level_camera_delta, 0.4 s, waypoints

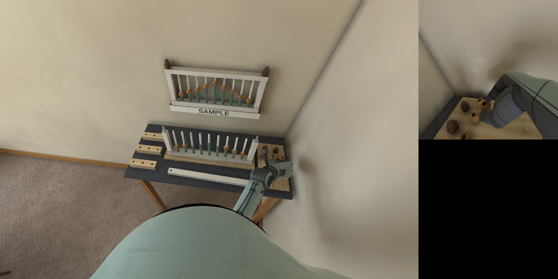R 362 800 468, 11 68 72, 99 0 -15, 12, tips 20 34 149, 21 77 151, 8 53 83, -13 50 74. Base. Head -9 53. Camera 1687, 0 79 61, 100 0 0

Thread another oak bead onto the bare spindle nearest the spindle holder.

R416449494500502500488t500507498i501494498m500500498r500500498 B500500500 E500500
